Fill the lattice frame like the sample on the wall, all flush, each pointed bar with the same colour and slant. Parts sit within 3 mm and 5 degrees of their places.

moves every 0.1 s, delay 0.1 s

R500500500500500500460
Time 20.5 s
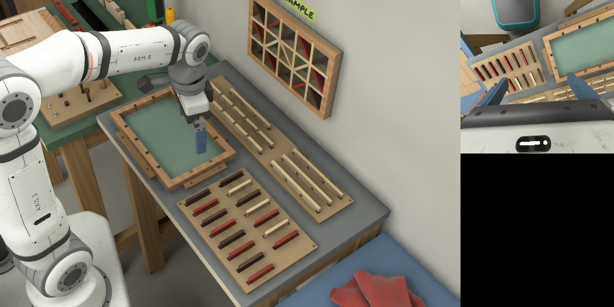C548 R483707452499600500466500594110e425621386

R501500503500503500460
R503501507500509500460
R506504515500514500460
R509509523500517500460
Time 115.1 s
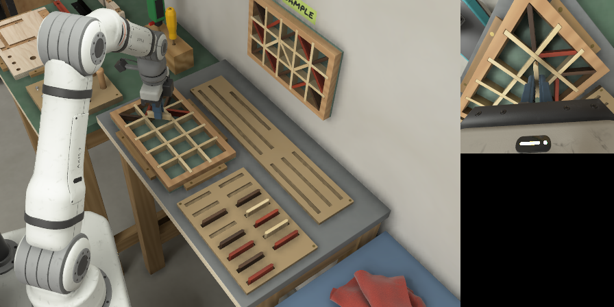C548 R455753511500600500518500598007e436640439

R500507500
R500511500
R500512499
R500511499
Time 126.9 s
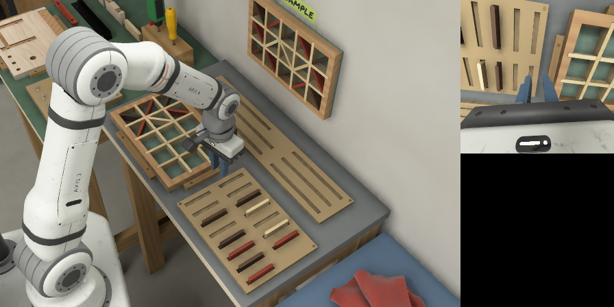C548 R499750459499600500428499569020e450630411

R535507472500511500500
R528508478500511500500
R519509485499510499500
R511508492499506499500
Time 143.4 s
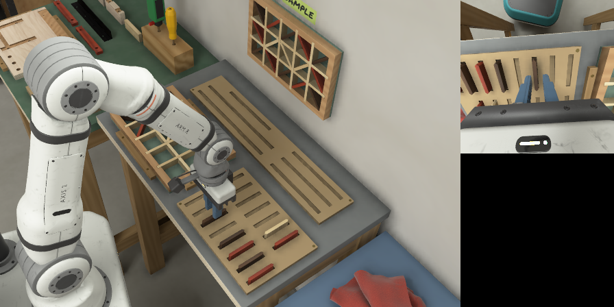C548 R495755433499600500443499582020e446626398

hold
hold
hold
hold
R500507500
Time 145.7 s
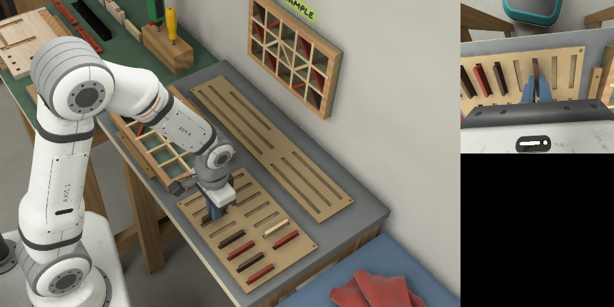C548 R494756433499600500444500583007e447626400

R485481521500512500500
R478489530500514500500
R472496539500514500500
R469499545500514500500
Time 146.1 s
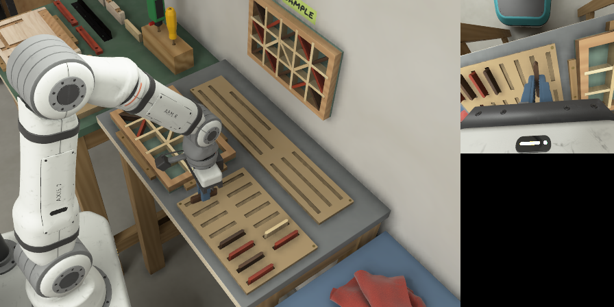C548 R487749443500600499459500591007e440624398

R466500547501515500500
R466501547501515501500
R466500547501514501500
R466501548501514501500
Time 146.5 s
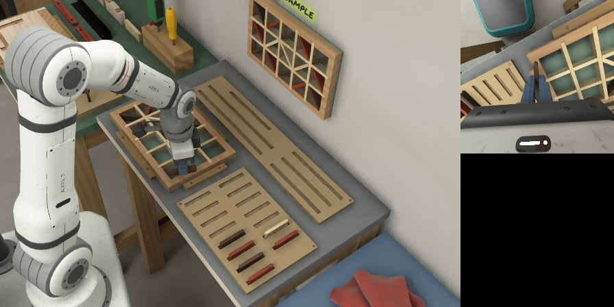C548 R473749462500600499479501598007e438625405

R466502548501515500500
R467503547500515500500
R470505542500515500500
R474507536501514501500
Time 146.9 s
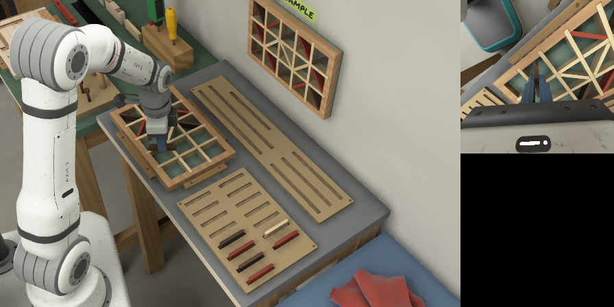C548 R457750483500600499503501600007e434629419

R481509526501513501500
R488508517501511500500
R495505509
R498502503500502500500
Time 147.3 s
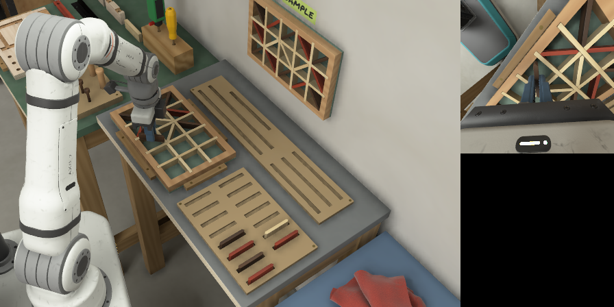C548 R451753491500600500517500599007e434632425

hold
hold
R500503499
R500507499
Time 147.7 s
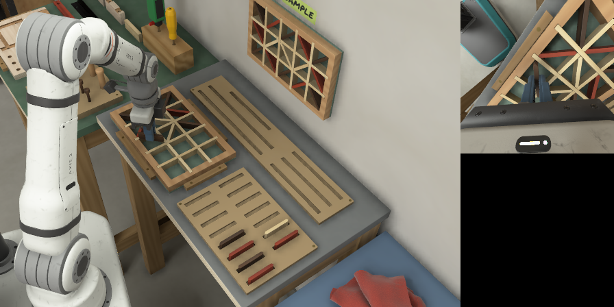C548 R451754491500600499518501598007e434632426

R500511500
R500512500
R500511500
R500509500
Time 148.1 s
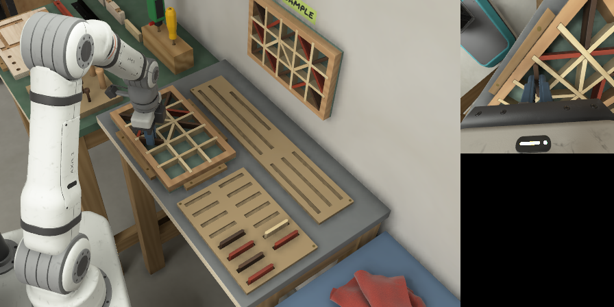C548 R451759491500600499518501598007e434634429

R500505500
hold
hold
R500501500500500500513
hold
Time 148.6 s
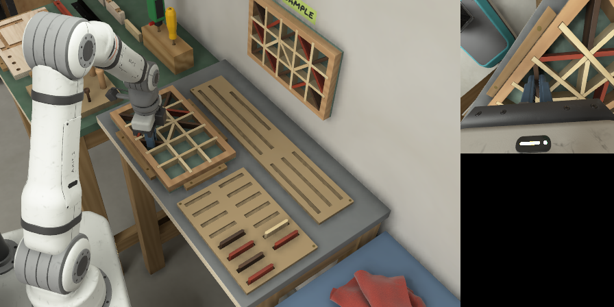C548 R451760491500600500518500598007e435634429

hold
hold
hold
hold
R500495500
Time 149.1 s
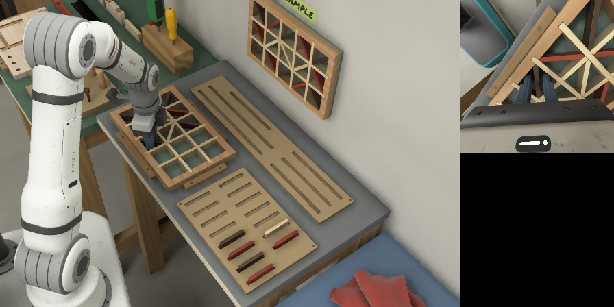C548 R451760491500600500518500598020e435634429

R500487500
R502481497500498500500
R506478493500496500500
R511482485500493500500
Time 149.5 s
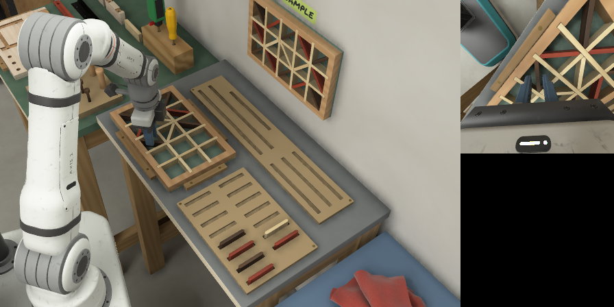C548 R452753490500600500515500599020e434632425

R517488476500491500500
R523494467500490500500
R528497461500490500500
R530499458500489500500
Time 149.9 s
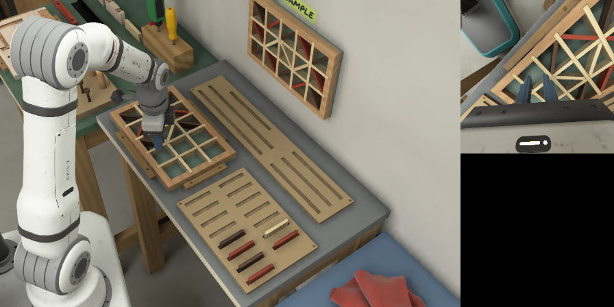C548 R460750480500600500503500600020e435629417

R530500457499489500500
R530500457499490500500
R531500457499490500500
R531500456500490500500
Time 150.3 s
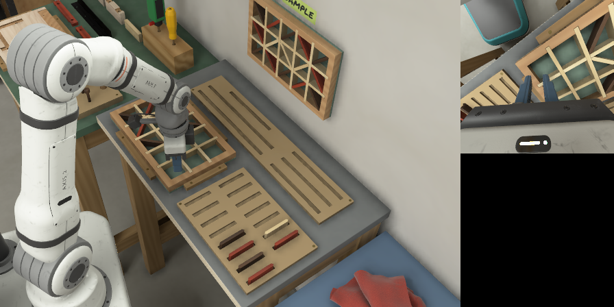C548 R474750460499600500486500599020e438625406

R531500457500489499500
R531500457499489499500
R531500457499490500500
R532500457499490500500
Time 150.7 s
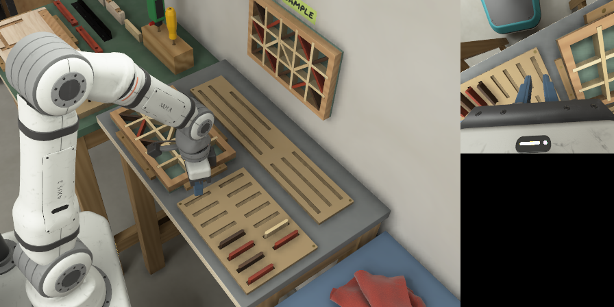C548 R486750444499600500473500596020e439624400

R532500456499490499500
R531501456499489499500
R531502457500489500500
R530504460500490500500
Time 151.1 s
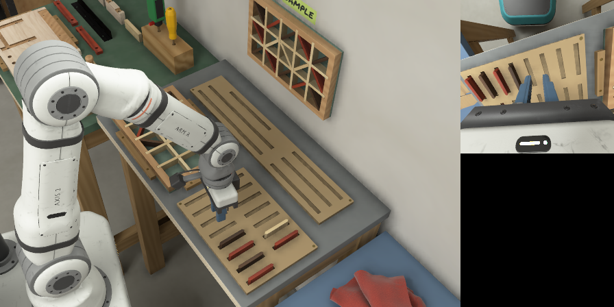C548 R500750424499600501457499590020e444624394

R527507464499490500500
R521509472499490499500
R515511480499491499500
R508509488499494500500
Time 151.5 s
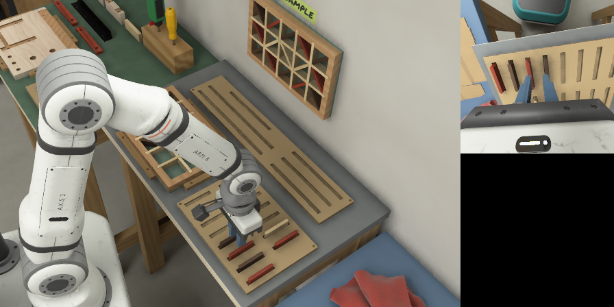C548 R509753413499600501446499584020e450626392

R504504495
hold
hold
hold
R500508500
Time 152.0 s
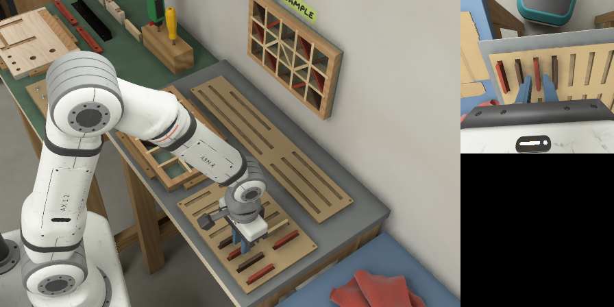C548 R510755411499600500443500582020e453627392

R499515500
R500514500500499500500
R500507500
R499502500
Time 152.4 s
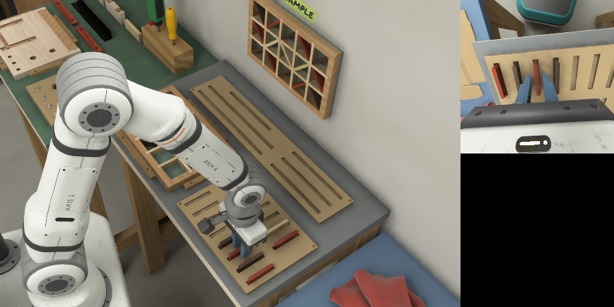C548 R511760411499600500443500582020e457628393

R499501500
hold
R500500500500500500480
hold
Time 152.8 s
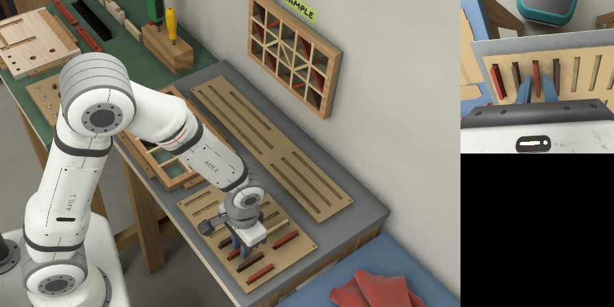C548 R510760411499600500442500582020e457628393

hold
hold
hold
hold
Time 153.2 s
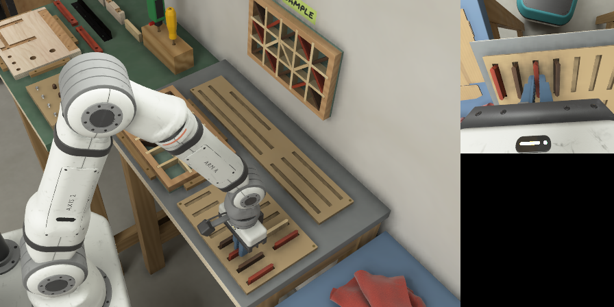C548 R510760411499600500442500582007e457628393

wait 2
R500492500
R500484501
R498477506500497500500
R496475513500494500500
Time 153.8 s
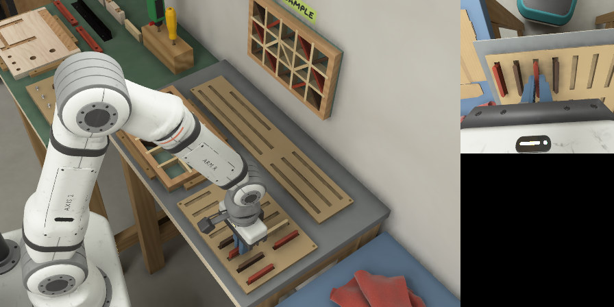C548 R510756411499600500442500582007e452627392

R494480523500491500500
R490488532500489500500
R487496542501488500500
R486499549501488500500
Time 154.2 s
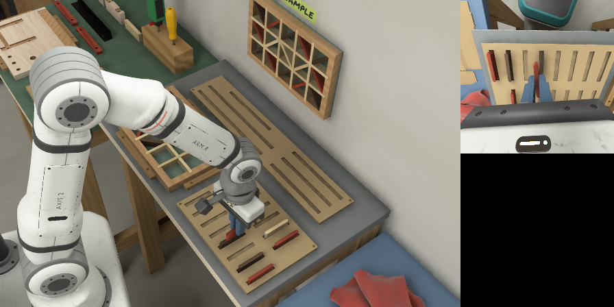C548 R508749420499600499433500574007e448625393

R485500552501489500500
R484500552500489500500
R484500552501489500500
R485500552501488500500
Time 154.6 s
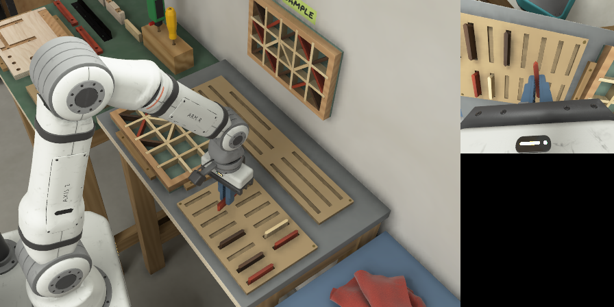C548 R500749443500600499420500561007e447627403

R485501552501488501500
R484501551500489501500
R485500551500489500500
R485500552501488500500
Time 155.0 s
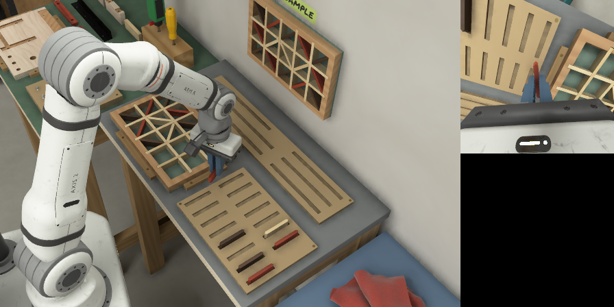C548 R493749464499600499412500547007e448630413

R485501552501488500500
R485503551501489500500
R486506546501489500500
R488508539501489500500
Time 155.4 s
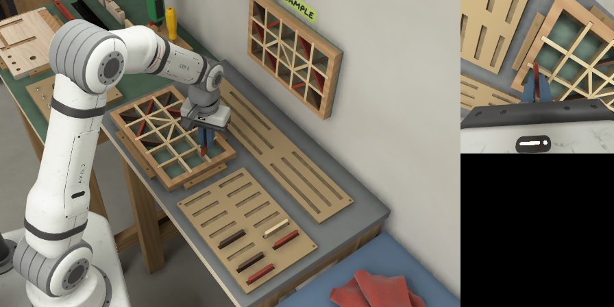C548 R487749486500600499405500531007e448635425

R491509527500490500500
R494509518500492500500
R498506509500495500500
hold
